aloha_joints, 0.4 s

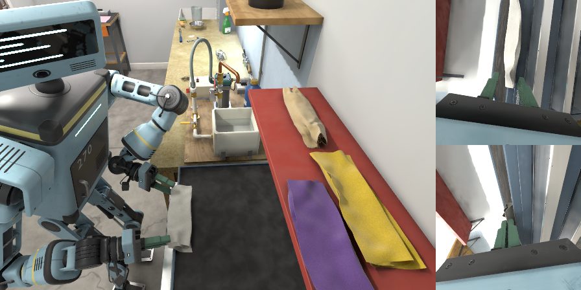R joints -10 18 8 139 -138 35 -110, 405 -249 30, 92 35 -17, -15 -6 -99, 2. L joints 106 -9 -133 126 7 -112 46, 369 -43 18, 94 -26 -23, -23 6 -97, 40. Torso joints 484. Base. Camera 590 -599 746, -6 74 -67, 100 9 0
[1.857, -0.161, -2.322, 2.199, 0.121, -1.948, 0.807, 0.37, -0.175, 0.310, 0.141, 2.430, -2.404, 0.614, -1.914, 0.02, 0.484, 0.000, 0.000, 0.000]

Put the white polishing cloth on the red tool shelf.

[1.860, -0.155, -2.322, 2.195, 0.119, -1.937, 0.805, 0.37, -0.175, 0.310, 0.141, 2.430, -2.404, 0.614, -1.914, 0.00, 0.484, 0.000, 0.000, 0.000]
